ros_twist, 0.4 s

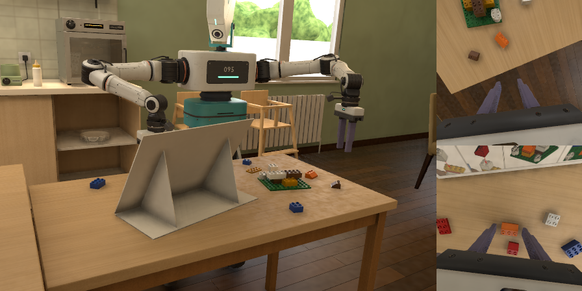R 334 -384 26, -1 0 -100, 5 -100 0, 72. L 530 329 117, 0 0 -100, -97 22 0, 46. Base. Camera 1562 -798 482, -85 46 -26, 46 88 4

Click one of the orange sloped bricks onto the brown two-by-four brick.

right_twist: {linear: {x: 0.000, y: 0.000, z: -0.014}, angular: {x: 0.00, y: 0.00, z: 0.00}}
right_gripper: {position: 0.036}
left_twist: {linear: {x: 0.000, y: 0.000, z: 0.000}, angular: {x: 0.00, y: 0.00, z: 0.00}}
left_gripper: {position: 0.046}
cmd_vel: {linear: {x: 0.000, y: 0.000}, angular: {z: 0.000}}
